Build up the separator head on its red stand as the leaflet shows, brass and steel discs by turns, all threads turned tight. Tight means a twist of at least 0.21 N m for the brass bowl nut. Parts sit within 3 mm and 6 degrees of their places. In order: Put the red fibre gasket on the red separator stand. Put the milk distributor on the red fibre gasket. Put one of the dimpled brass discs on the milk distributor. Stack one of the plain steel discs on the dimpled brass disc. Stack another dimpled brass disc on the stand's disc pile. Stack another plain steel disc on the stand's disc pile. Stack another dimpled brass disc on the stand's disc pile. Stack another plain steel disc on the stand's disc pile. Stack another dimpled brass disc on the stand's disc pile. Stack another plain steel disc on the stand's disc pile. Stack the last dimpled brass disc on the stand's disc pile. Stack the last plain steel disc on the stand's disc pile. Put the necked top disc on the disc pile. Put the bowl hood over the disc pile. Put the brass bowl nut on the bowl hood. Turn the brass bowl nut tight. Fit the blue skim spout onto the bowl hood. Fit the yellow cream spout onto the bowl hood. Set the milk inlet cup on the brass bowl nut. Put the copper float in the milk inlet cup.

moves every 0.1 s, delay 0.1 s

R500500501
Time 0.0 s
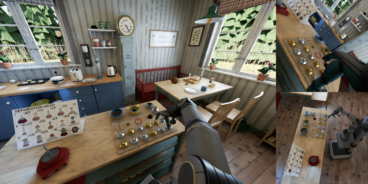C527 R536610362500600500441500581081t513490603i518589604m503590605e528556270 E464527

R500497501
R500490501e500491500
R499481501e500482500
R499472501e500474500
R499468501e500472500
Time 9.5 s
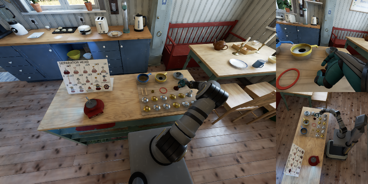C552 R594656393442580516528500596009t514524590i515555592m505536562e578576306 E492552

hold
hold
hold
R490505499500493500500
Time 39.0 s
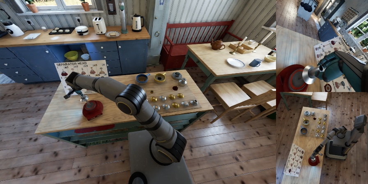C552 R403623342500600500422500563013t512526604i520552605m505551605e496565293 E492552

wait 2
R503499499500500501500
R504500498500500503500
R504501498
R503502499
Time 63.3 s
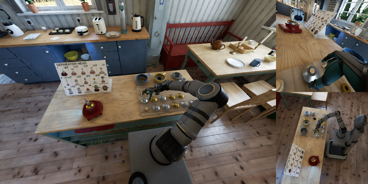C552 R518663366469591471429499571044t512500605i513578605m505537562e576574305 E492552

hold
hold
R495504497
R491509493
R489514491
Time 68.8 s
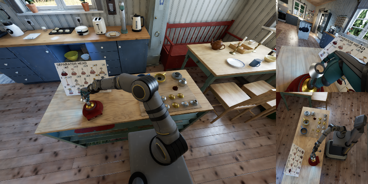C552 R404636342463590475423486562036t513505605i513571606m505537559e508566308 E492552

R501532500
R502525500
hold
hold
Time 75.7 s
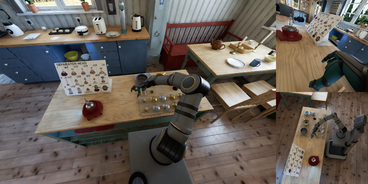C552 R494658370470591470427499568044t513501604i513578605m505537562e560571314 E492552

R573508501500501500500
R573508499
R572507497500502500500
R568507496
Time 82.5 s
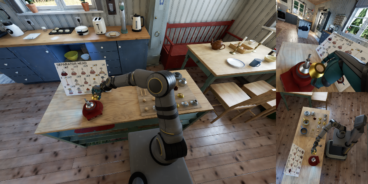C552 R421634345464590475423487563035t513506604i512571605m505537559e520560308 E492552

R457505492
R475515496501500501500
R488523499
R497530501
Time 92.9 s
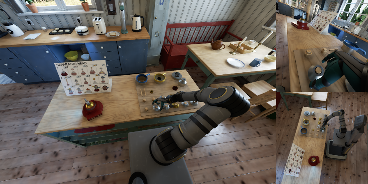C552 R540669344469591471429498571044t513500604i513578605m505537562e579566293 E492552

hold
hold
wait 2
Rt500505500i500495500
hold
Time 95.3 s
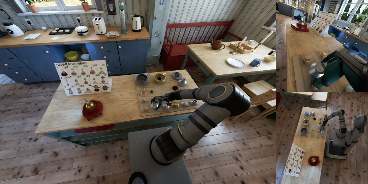C552 R535664345469591471429499571035t512506604i512571605m505537559e575563293 E492552

R435477515502498502500
R434478514
R433479512502499502500
R433479511
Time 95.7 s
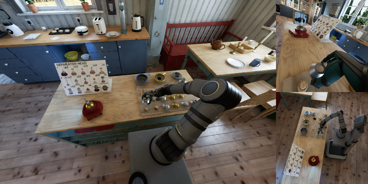C552 R514656351469591472428496569035t512506604i512571605m505537559e568560296 E492552

R432480509502499502500
R432480507502499502500
R431481505502498502500
R431481504
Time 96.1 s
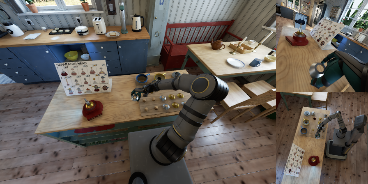C552 R492649354468591473427494568035t512506604i512571605m505537559e560558301 E492552

R431482502501499502500
R431482500501499502500
R431482498502499502500
R431483496502499502500
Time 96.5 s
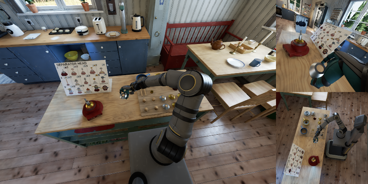C552 R469643354467590473426493567035t512506604i512571605m505537559e549558306 E492552

R431484494502499502500
R431485493502499502500
R431486491502498502500
R431486489
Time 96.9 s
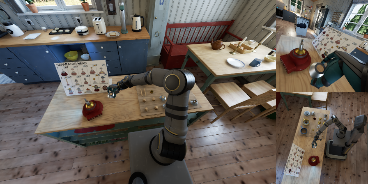C552 R447638353466590474425490565035t512506604i512571605m505537559e536558308 E492552

R431488487501499502500
R432489485502499502500
R434492483502499502500
R439496483502499502500
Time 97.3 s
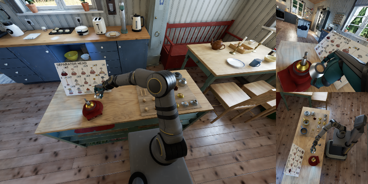C552 R424634349465590474424488564035t512506604i512571605m505537559e520560308 E492552

R450501485
R463507489501499502500
R479515494
R491523498501500501500
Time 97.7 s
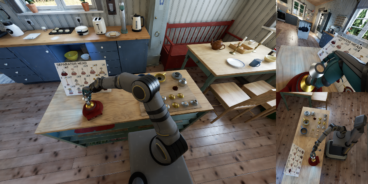C552 R407634343464590475423486562035t512506604i512571605m505537559e507564305 E492552

R498530500
R501532501
R501524500
hold
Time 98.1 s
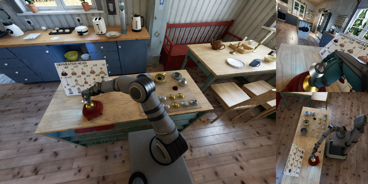C552 R404643343463590476423485562035t512506604i512571605m505537559e505569309 E492552

hold
hold
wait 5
R503499501
hold
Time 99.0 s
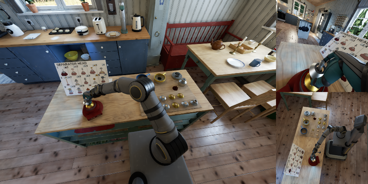C552 R404646343463590476423485562035t512506604i512571605m505537559e505571310 E492552

hold
hold
hold
R501500498
R500501497
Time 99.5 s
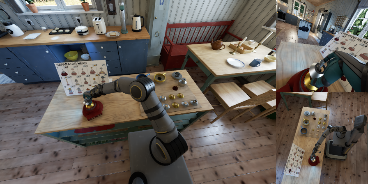C552 R404646343463590476423485562035t512506604i512571605m505537559e506571311 E492552

R500502497
hold
R501502499
R501502500
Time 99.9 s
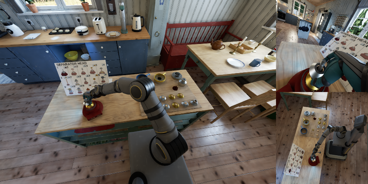C552 R404647342463590476423485562035t512506604i512571605m505537559e505571311 E492552

R501502501
R500502502
R500502501
R500503501499500500500
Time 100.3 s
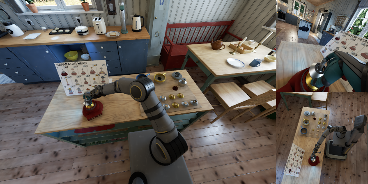C552 R404648342463590476423485562035t512506604i512571605m505537559e505572311 E492552

R501506500497500497500
R501510500495500494500
R501514500494500492500
R501517501493500491500
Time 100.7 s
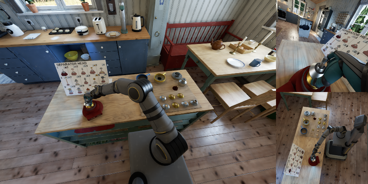C552 R404650342466590473423490563035t512506604i512571605m505537559e503573310 E492552

R501516501
R501514501497500496500
R501508500
hold
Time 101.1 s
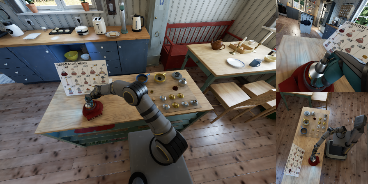C552 R404655342473591468422499563035t512506604i512571605m505537559e499575308 E492552

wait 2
Rt500501500i500498500
Rt500499500i500499500
Ri500501500
Rt500498500i500502500
Rt500498500i500503500
Rt500497500i500503500
Rt500496500i500505500m500500501
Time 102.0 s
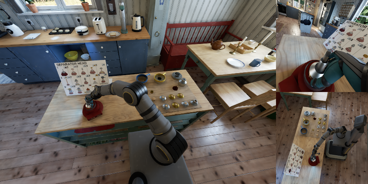C552 R404656342473591468422499563039t512504604i512574605m505537559e498576309 E492552

Rm500500502
Rm500500502
R501500500t500496500m500500502
hold
Rt500495500
R501496500
R502490500t500494499
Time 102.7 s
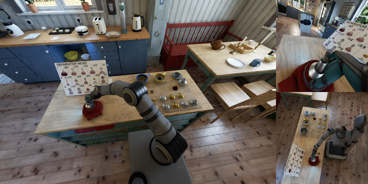C552 R403660344473591468423499563042t513503605i512578605m505536562e496580310 E492552

R507486502500501500500t500495499
R515486506500502500500t500500499
R529490512500504500500t500502500
R544493518500505500500t500502500
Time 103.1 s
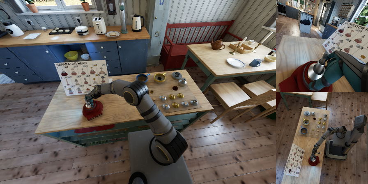C552 R406653343473591468423499564046t513498604i512578605m505537562e500574308 E492552

R557496522500507500500
R564498524500507500500
R567500524500508500500e546484509
R568501524500508500500e547487507
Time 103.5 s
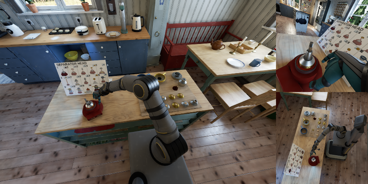C552 R421651349470591470427499569045t513500604i512578605m505537562e511567311 E492552

R569502522499508500500
R569503521499508500500
R569503520499507500500
R569503519500507500500
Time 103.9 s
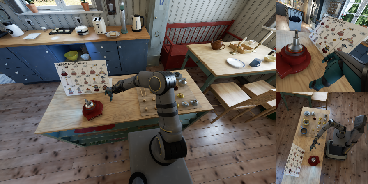C552 R440652356468591473433499574045t513500604i512578605m505537562e527564313 E492552

R570504519500508500500
R570504517500508500500
R570504516499508500500
R570504515499508500500
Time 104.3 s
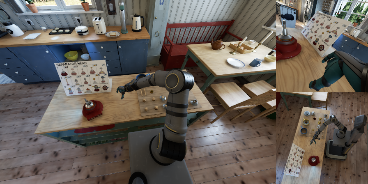C552 R465653363465591476441498581045t513500604i512578605m505537562e543563313 E492552

R570505514499508500500
R570505513500508500500
R571505512500508499500
R571505511500508499500
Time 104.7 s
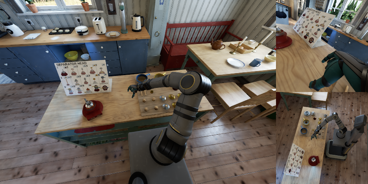C552 R487655368463590479449499586045t513500604i512578605m505537562e557563309 E492552

R571505509500508499500e525500484
R571506508500508500500
R571506507500508500500
R571506507500508500500
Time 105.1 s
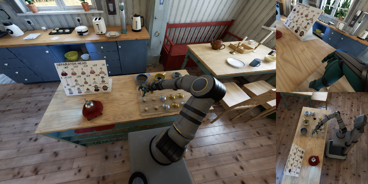C552 R510656371462591483456499590045t513500604i512578605m505537562e566564304 E492552

R571505506500508500500
R571505505500508500500
R571505503500508500500
R571506502499508500500
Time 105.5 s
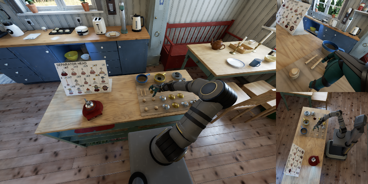C553 R532662374460591487465498594045t513500604i512578605m505537562e572569299 E492552

R571506501499508500500
R571506500500508499500
R571507499500508499500
R571506498500508500500
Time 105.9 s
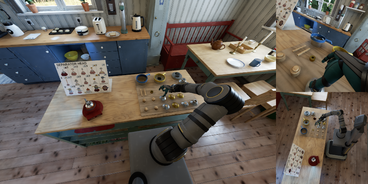C553 R555664375459591490473499596045t513500604i512578605m505537562e578572296 E492552

R567506497500507500500
R560505497500507500500
R545504497
R526503498
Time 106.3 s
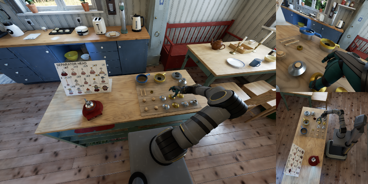C553 R577666374458591493481499598045t513500604i512578605m505537562e583577294 E492552

hold
R503500500
hold
R500499500500501500500
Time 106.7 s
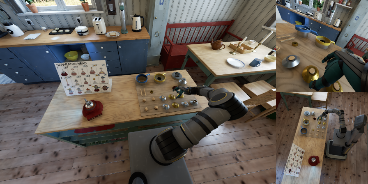C553 R583667374458591494483499599045t513500604i512578605m505537562e584579294 E492552

hold
hold
R493505500
R488510499
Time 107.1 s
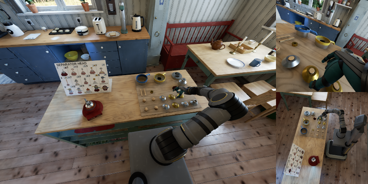C553 R583667374458591494484499599045t513500604i512578605m505537562e584579294 E492552

R485516499
R487518499
R492519499
R495519499
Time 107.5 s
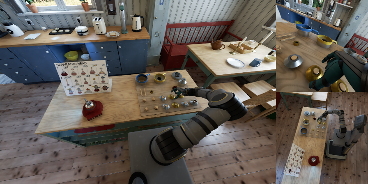C553 R580671373458591494484499599045t513500604i512578605m505537562e585580294 E492552

R498515500
hold
hold
hold
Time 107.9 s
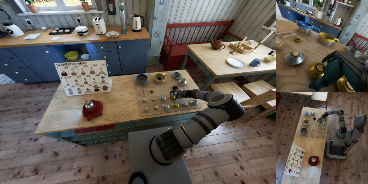C553 R578676373458591494484499599045t513500604i512578605m505537562e586583295 E492552

hold
hold
hold
R499500500
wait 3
Rt500504500i500497500
Rt500506500i500495500
Ri500495500
Rt500505500i500495500
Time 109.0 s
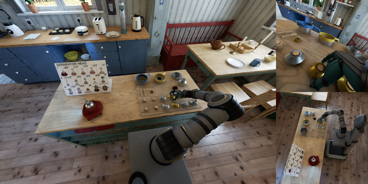C553 R578676373458591494484499599040t513503604i512575605m505537562e587583295 E492552

Rt500505500i500495500
Ri500495500
Rt500502500i500497500m500500499
Rm500500498
hold
Rm500500498
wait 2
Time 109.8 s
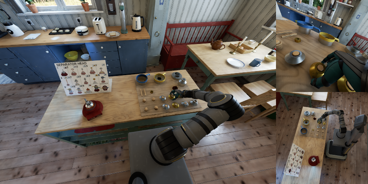C553 R578676373458591494484499599035t513506604i512571605m505537560e587583295 E492552

R500491500
R499482500
R494478500500499500500
R486479501500498500500
R470481502501496500500
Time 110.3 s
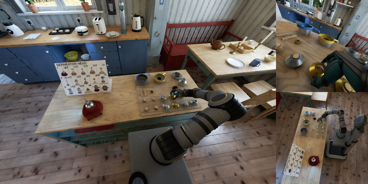C553 R578673373458591494484499599035t513506604i512571605m505537559e585580294 E492552

R455480504501494501500
R442480504501493501500
R434480503501492501500
R431481502501492501500
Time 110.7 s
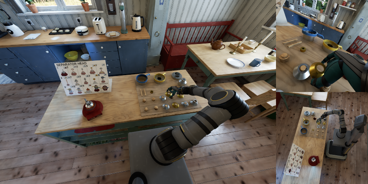C553 R566666374458591493479498598035t513506604i512571605m505537559e581575294 E492552

R429481501501491501500
R429482500501491501500
R428483499501491501500
R428484498501492501500
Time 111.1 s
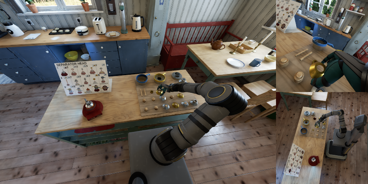C553 R544660374458590490470496595035t513506604i512571605m505537559e575569295 E492552

R428484496502492501500
R429484495502492501500
R429484494502491501500
R429484493501491501500
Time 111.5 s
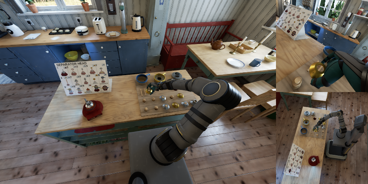C553 R521655373459590488461495592035t513506604i512571605m505537559e569565297 E492552

R429485492501491502500
R429485491501492501500
R429486490502492502500
R429486489502492501500
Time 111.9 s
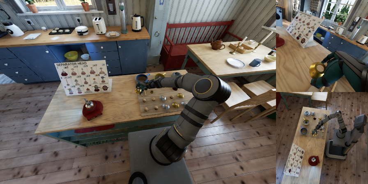C553 R498650370459590485452493588035t513506604i512571605m505537559e562563301 E492552

R429486487502492501500
R429486486501492501500
R430487485501492501500
R430487484501492501500
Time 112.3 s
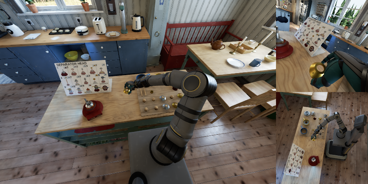C553 R475646366460590483445491583035t513506604i512571605m505537559e552562305 E492552

R431488483502492501500
R431488481502492501500
R431489480502491502500
R431489479502491502500
